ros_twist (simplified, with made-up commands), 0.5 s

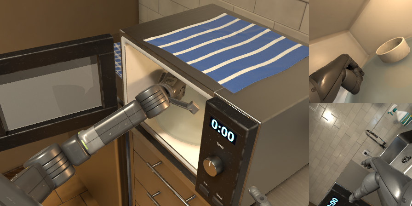R 512 -9 1142, 55 83 10, 83 -55 7, 96, tips 15 -12 123, 21 106 124, 4 106 125, -13 107 122, -28 104 102. L 704 487 976, 49 30 -82, -70 -42 -58, 0, tips 21 -44 81, 17 -48 125, 6 -44 74, -10 -40 66, -22 -39 60. Camera 113 -165 1589, 48 64 -60, 81 -59 1

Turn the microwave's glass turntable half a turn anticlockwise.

right_twist: {linear: {x: 0.000, y: 0.000, z: 0.000}, angular: {x: 0.00, y: 0.00, z: 0.00}}
right_gripper: {position: 0.096}
right_thumb: {thumb_x: 0.000, thumb_y: 0.000, thumb_z: 0.000}
right_index: {index_x: 0.000, index_y: 0.000, index_z: 0.000}
right_middle: {middle_x: 0.000, middle_y: 0.000, middle_z: 0.000}
right_ring: {ring_x: 0.000, ring_y: 0.000, ring_z: 0.000}
right_little: {little_x: 0.000, little_y: 0.000, little_z: 0.000}
left_twist: {linear: {x: -0.001, y: 0.000, z: -0.015}, angular: {x: 0.00, y: 0.00, z: 0.00}}
left_gripper: {position: 0.000}
left_thumb: {thumb_x: 0.000, thumb_y: 0.000, thumb_z: 0.000}
left_index: {index_x: 0.000, index_y: 0.000, index_z: 0.000}
left_middle: {middle_x: 0.000, middle_y: 0.000, middle_z: 0.000}
left_ring: {ring_x: 0.000, ring_y: 0.000, ring_z: 0.000}
left_little: {little_x: 0.000, little_y: 0.000, little_z: 0.000}
